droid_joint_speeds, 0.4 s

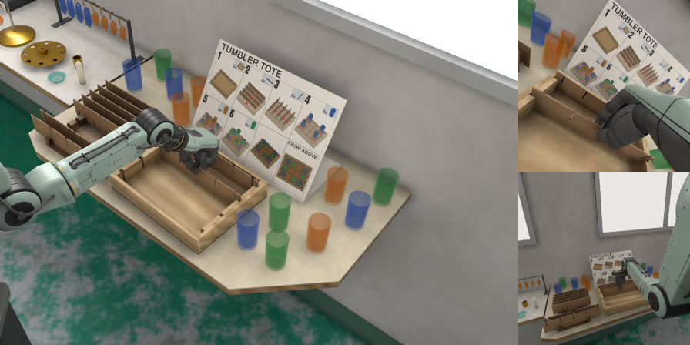R joints 54 9 87 2 -57 -3, 437 -453 74, 1 -3 -100, 62 -78 3, 1, tips 18 45 149, 31 63 150, 8 66 150, -13 52 67. Torso joints 802. Base. Camera -646 -470 1160, 69 -9 -72, -10 -99 3

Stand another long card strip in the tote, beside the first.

[0.00, 0.00, 0.00, 0.00, 0.00, 0.01, 0.92, -0.001, -0.015, 0.001, 0.000, 0.014, 0.001, 0.000, 0.013, 0.001, 0.000, 0.000, 0.002, 0.000, 0.000, 0.000, 0.000]
